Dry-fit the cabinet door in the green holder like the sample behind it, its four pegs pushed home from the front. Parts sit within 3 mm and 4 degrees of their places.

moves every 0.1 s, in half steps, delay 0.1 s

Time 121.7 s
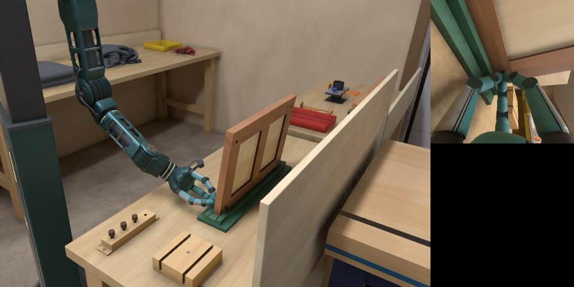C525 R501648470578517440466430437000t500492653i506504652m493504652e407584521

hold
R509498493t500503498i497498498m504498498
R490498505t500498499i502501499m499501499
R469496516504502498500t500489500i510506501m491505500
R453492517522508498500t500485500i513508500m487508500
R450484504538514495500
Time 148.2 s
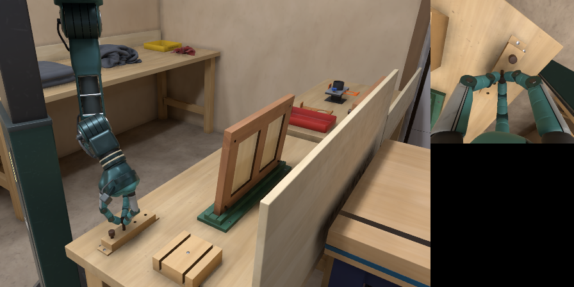C525 R443641441499600499417500556009t500487652i511506652m489506652e410616505

R519464511482466527500
R523476514478460532500
R523482516476458532500
R523482516476458530500
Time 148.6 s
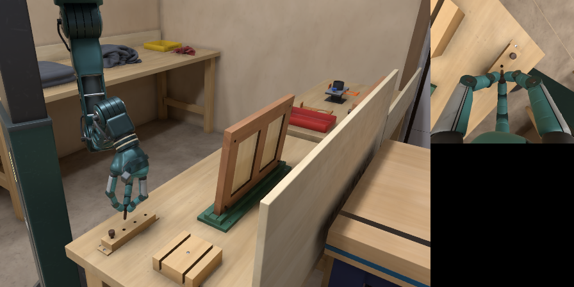C525 R447634443481597482407488535009t500487652i511506652m489506652e415615506

R521484516478456530500
R521484518478456530500
R523482518478456530500
R523482518478456528500
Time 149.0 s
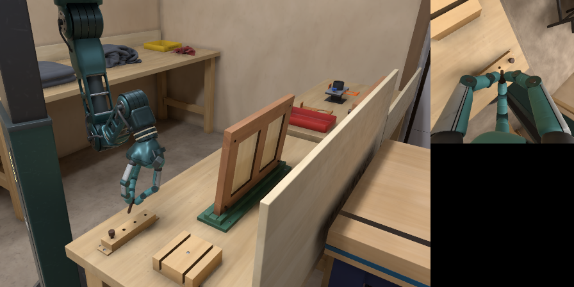C525 R451630445470586458405471508009t500487652i511506652m489506652e416616510

R521482518478454528500
R521482518478454528500
R521482518478456528500
R521484518478456528500
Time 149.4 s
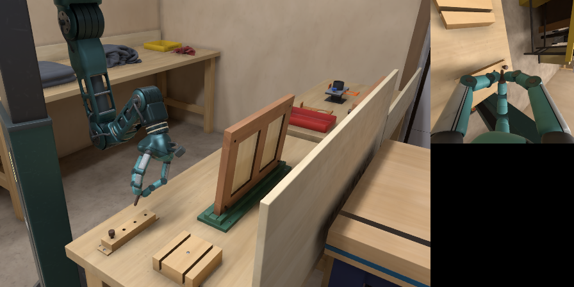C525 R456626448471571436414451484009t500487652i511506652m489506652e415617515

R523482518478454528500
R523482518478454530500
R523482516476456530500
R523482516476456530500
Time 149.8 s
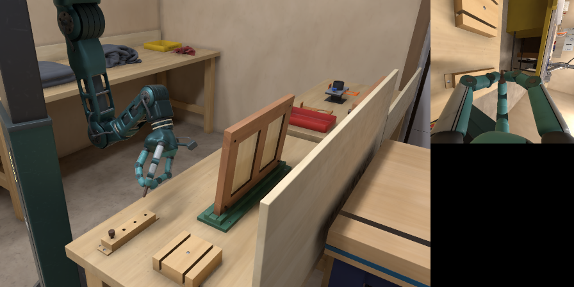C525 R461621452482553417436430469009t500487652i511506652m489506652e412617519

R523482518478456528500
R525480518478456530500
R525480518476456530500
R525480518476456532500
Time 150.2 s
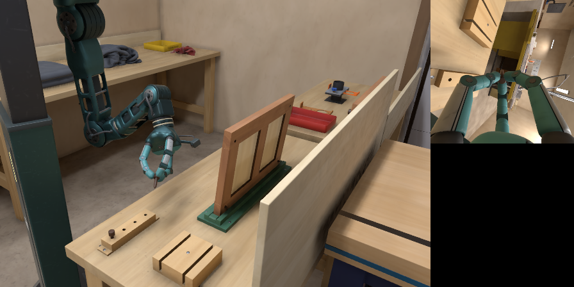C525 R466617455501536407463413466009t500487652i511506652m489506652e408618522

R525480518474458532500
R527478518474460532500
R527478518474460532500
R527478516473460534500
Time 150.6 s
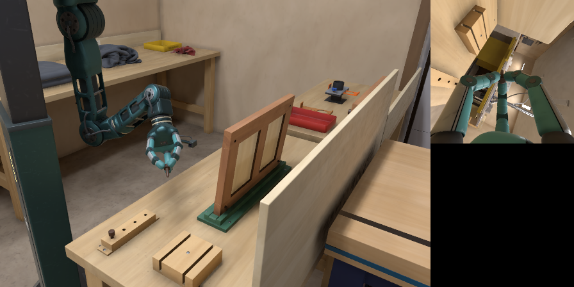C525 R472612459523522405494403477009t500487652i511506652m489506652e404618524

R527478516471462534500
R527478518471462534500
R529478518471464534500
R529476518469464536500
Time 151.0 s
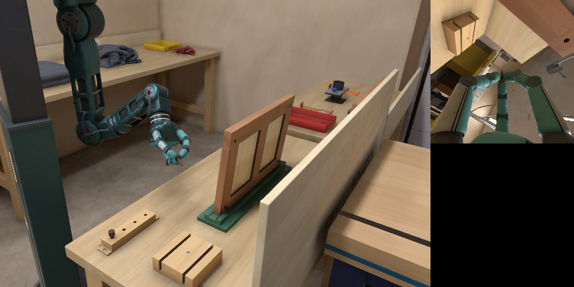C525 R479607462545511411522403499009t500487652i511506652m489506652e401618524

R529476518469466536500
R529476518469466536500
R531476520467466536500
R530474522467468536500
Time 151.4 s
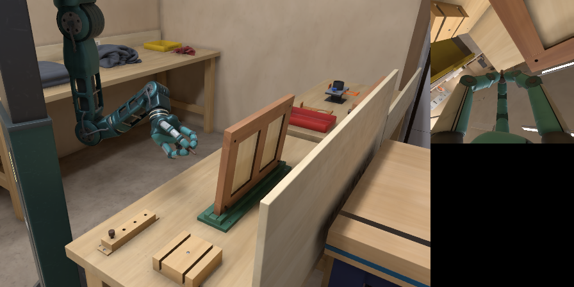C525 R485602466563507423543414528009t500487652i511506652m489506652e401618524

R530472522465468538500
R532470522465468536500
R535472519468472534500
R537476511472476530500
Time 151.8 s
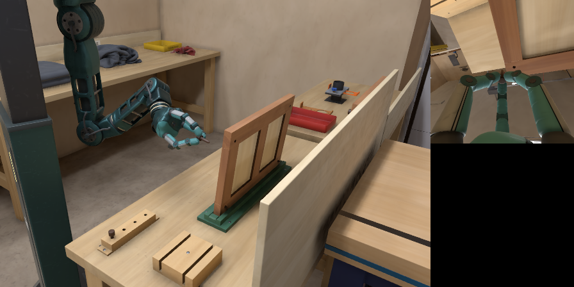C525 R492596471578509437553438557009t500487652i511506652m489506652e404618524

R538488497483484519500
R535500484
R521504485498500500500
hold
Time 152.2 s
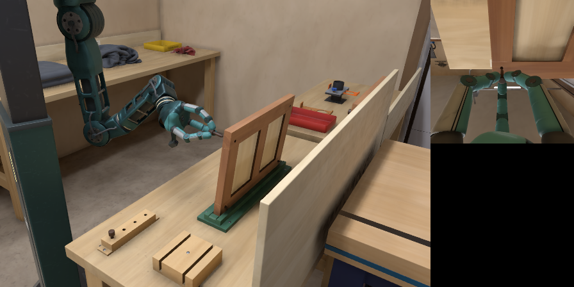C525 R500594470582512444554450568009t500487652i511506652m489506652e410618523

hold
hold
R502500498500500498500
R508500495498498496500
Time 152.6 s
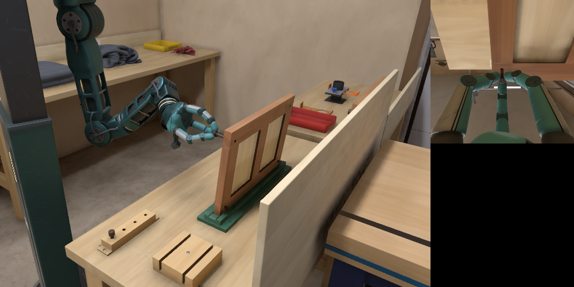C525 R500594470582511443554450568009t500487652i511506652m489506652e409618523

R513500489
R515500487500500500500
R517498489502500502500
R517498491
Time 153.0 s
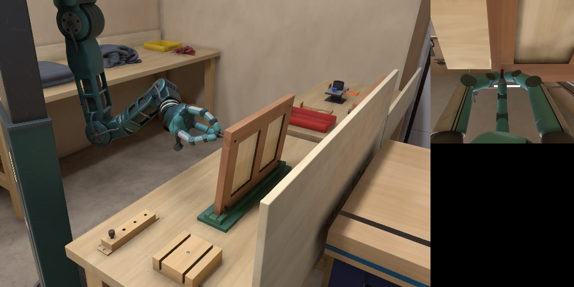C525 R503594468582510444553450569009t500487652i511506652m489506652e412618522

R510500495502500502500
hold
R502500498
hold
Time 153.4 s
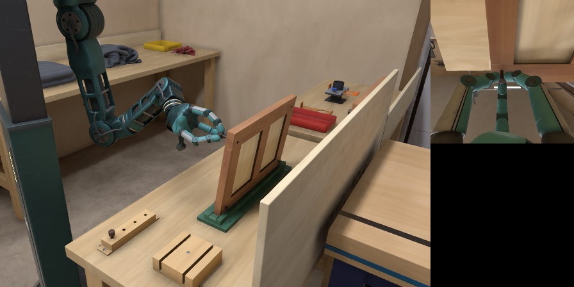C525 R504594467582511444553450568009t500487652i511506652m489506652e414617522

hold
R506502496t500527482i467481470m534479468
R510504495502500502500
R513504493502500504500
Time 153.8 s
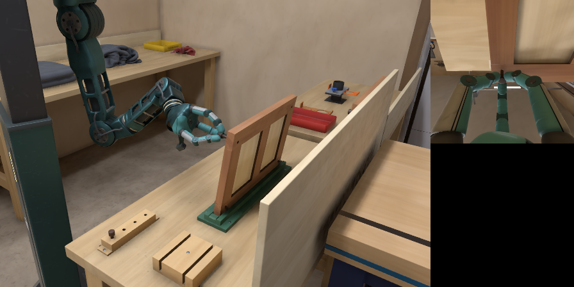C525 R505594467582511444553450568009t500487652i511506652m489506652e415617522

R513504493502498504500
R515504493502498504500
R515504491
R515504491502500502500
